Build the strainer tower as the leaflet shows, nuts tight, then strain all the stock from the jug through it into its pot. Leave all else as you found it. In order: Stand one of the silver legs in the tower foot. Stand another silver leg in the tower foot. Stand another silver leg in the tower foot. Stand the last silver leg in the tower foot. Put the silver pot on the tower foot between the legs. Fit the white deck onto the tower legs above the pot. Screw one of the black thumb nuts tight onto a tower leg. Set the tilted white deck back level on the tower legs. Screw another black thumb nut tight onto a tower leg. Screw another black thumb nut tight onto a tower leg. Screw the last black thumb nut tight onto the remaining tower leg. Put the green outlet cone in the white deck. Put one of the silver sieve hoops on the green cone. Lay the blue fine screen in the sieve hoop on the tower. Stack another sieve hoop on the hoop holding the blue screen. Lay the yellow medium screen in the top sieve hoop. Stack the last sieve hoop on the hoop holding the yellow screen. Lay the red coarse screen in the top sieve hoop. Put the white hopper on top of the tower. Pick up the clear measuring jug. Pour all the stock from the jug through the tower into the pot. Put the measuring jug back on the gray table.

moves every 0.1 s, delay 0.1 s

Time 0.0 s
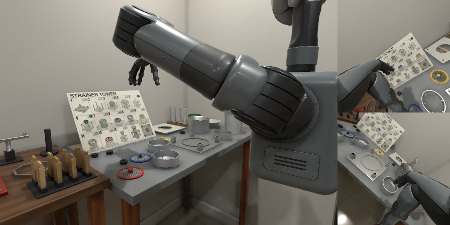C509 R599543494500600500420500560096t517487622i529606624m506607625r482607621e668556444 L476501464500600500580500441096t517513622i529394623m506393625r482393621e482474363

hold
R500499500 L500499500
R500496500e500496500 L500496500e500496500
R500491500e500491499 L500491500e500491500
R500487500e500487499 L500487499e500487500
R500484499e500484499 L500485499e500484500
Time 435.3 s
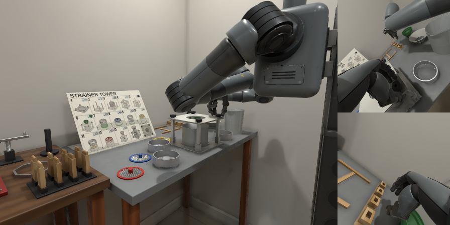C509 R526551590482597517431475568038t516520623i526574625m506574625r487540566e631516522 L562536491500600501560500420036t517479623i526427625m506427625r487460567e510512412

L502502500499501500500m500505500
L501502500500502500500t500496500i500505500m500505500
L500501499500505500500t500497500m500505500
L500501499499517500500t500501500i500501500m500501500
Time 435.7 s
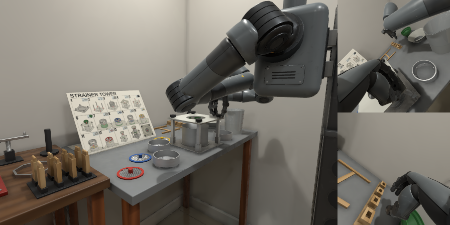C509 R526551590482597517431475568038t516520623i526574625m506574625r487540566e631516522 L562537491500600500558500418026t517475623i525433625m506433625r487460567e510512412

L500501500499530499500t500496499i500504499m500501499r500500499
L499501500499540498500t500491498i500506498m500503498r500500497
L499501499499546498500t501485496i499508497m500506497
L499501499500549498500t501484496i499509497m500506498r500500497
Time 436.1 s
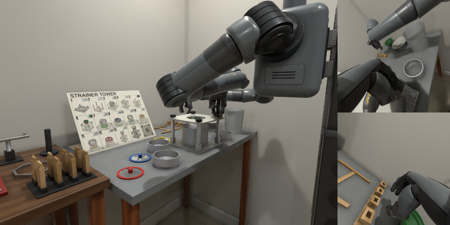C509 R526551590482597517431475568038t516520623i526574625m506574625r487540566e631516522 L562537491499600499512499401024t517474623i525434625m506435624r487460565e503507405

L499501499500549498500t501484496i499510497m500506498r500500497
L499501500500549498500t501485496r500500497
L499501500499549498500r500500497
L499501500499549498500r500500497
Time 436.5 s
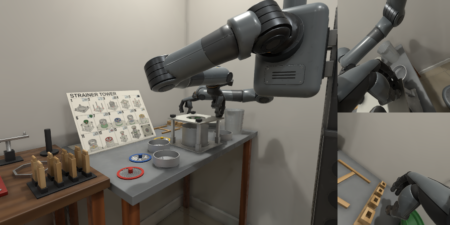C509 R526551590482597518431475568038t516520623i526574625m506574625r487540566e631516522 L562538491499600500442499418022t517473623i525434624m506435624r487460561e494495399

L499501500500549498500
L499500499500549498500r500499498
L500500499499550499500
L500500500499550499500
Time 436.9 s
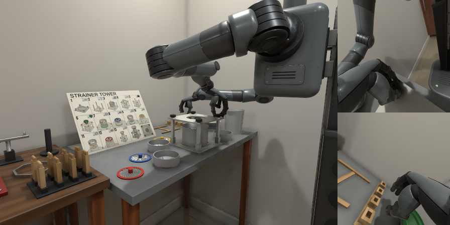C509 R526551590482597518431475568038t516520623i526574625m506574625r487540566e631516522 L562538491499600502402499478022t517473623i525434624m506434624r487459558e494486408

L500499500499549498500r500499499
L500499500500549498500
L500499500500548499500
L500499500500543500500
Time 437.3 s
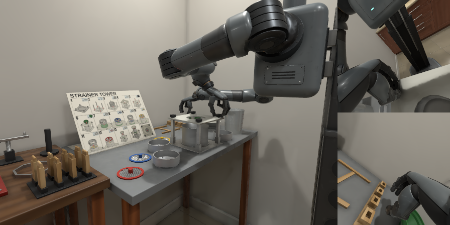C509 R526551590482597517431475568038t516520623i526574625m506574625r487540566e631516522 L562539491501600502413500550022t517473623i525434624m506434624r487458557e503485424

L500499500500537500500t502489497i499509498m500505498r500499499
L499499500500521500500t502487497m500506498
L499499500499507500500t502486496i499510497m500507498
Lt501491498i499507498m500504499
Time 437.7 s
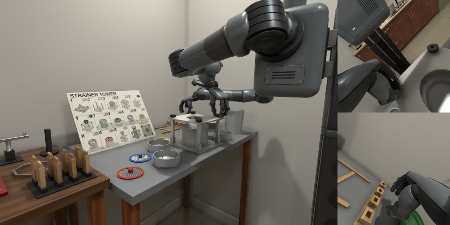C509 R526551590482597517431475568038t516520623i526574625m506574625r487540566e631516522 L562539491502600502443500582022t517473623i525434625m506434624r486457556e512484434

hold
Lt501493499i500505499m500503499
L500499499t500497500i500502500m500501500e499493502
L500499499500501501500t500500499i500499500m500499500e499489503
Lt500501500i500499500e500490503
